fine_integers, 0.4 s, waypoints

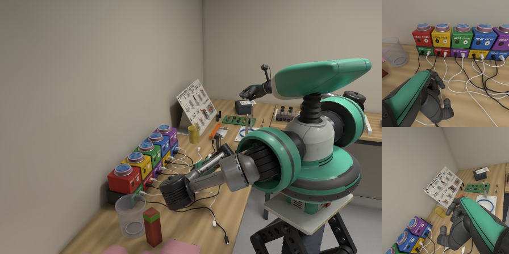R 551 -242 362, 51 72 -47, 76 -63 -16, 16, tips 17 25 107, 17 69 108, 7 44 74, -10 40 66, -21 39 60. L 438 106 100, 38 -38 -84, -54 -83 13, 15, tips 17 -25 106, 17 -68 108, 7 -44 74, -10 -40 66, -21 -39 59. Base. Camera -451 842 895, 72 -54 -43, -62 -79 -4
55147,-24248,36150,-21297,-8671,-11591,1599,1745,2526,10662,1724,6854,10776,658,4395,7432,-994,4017,6614,-2142,3925,5989,43753,10604,10025,26767,-7418,7040,1545,1708,-2543,10647,1737,-6784,10756,659,-4392,7367,-993,-3977,6589,-2131,-3940,5910,0,0,0

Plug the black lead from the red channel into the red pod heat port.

55171,-24260,36118,-21297,-8676,-11589,1607,1737,2509,10662,1726,6859,10773,658,4396,7442,-994,4016,6623,-2119,3929,5997,41929,3920,7688,25540,-11618,6441,1592,1704,-2515,10656,1688,-6836,10829,661,-4393,7378,-999,-3994,6541,-2107,-3932,5916,-1,4,1
